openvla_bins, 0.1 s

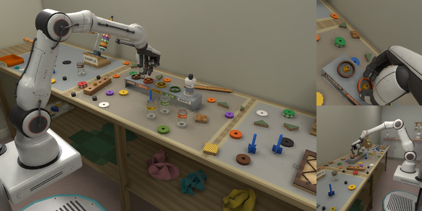R -72 -180 1512, -1 86 50, 42 -45 79, 35, tips 21 37 177, 34 94 179, 9 93 178, -14 58 87, -30 56 82. Base. Camera 1518, 1 -86 -50

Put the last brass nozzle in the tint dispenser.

111 126 128 128 122 125 53 128 128 128 128 128 128 128 127 128 128 128 128 128 128 128 128 128 128
